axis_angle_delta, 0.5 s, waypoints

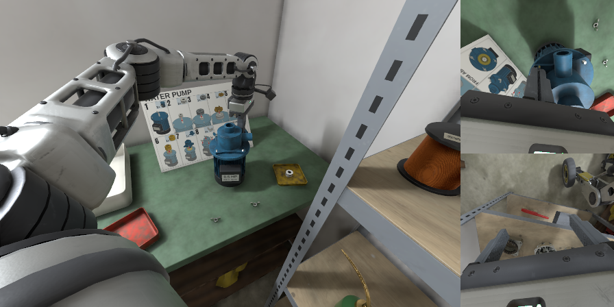R 13 -457 46, 0 0 -100, 0 100 0, 110. L 556 369 183, 0 0 -100, -96 -29 0, 2. Base. Head 39 39. Camera 107 54 519, 60 49 -63, 63 -78 0

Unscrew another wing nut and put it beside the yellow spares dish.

right position: 0.1 0.0 0.0
left position: 0.0 0.0 0.4; rotation: 0.00 0.00 1.00 40.6; gripper: 0.0
base: 0.0 0.0 0.0
head: -0.4 -0.1
